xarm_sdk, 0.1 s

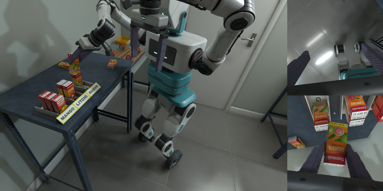R 551 -222 197, 44 -56 -70, 89 38 26, 49. L 412 157 312, 0 0 -100, 0 -100 0, 128. Base. Camera 799 561 573, -55 -57 -61, -75 66 6
right.set_servo_cartesian([550.7, -222.5, 197.3, 159.4, 41.7, 98.8])
right.set_gripper_position(326)
left.set_servo_cartesian([412.1, 157.2, 312.3, 180.0, 0.0, 0.1])
left.set_gripper_position(850)
base.move(0.0, 0.0, 0.0)

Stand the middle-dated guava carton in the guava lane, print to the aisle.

right.set_servo_cartesian([527.3, -217.0, 162.8, 172.3, 48.0, 112.0])
right.set_gripper_position(313)
left.set_servo_cartesian([412.1, 157.1, 312.3, 179.9, -0.1, 0.1])
base.move(-0.2, 0.0, 0.0)
